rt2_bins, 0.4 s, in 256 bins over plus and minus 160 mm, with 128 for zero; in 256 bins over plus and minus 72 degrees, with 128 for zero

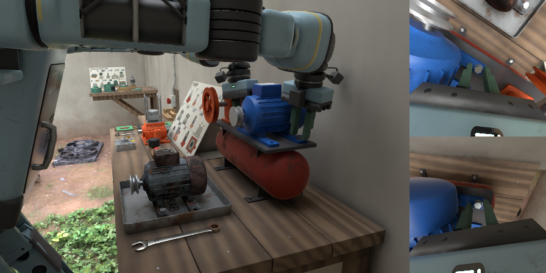R 650 -101 190, 1 16 -99, 28 -95 -15, 25. L 576 73 188, 0 -17 -99, -26 95 -17, 25. Base. Camera 185 -695 378, 32 91 -26, 94 -34 -2

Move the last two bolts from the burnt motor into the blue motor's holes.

0 126 127 144 124 115 207 196 126 128 136 132 139 193 196 128 128 128
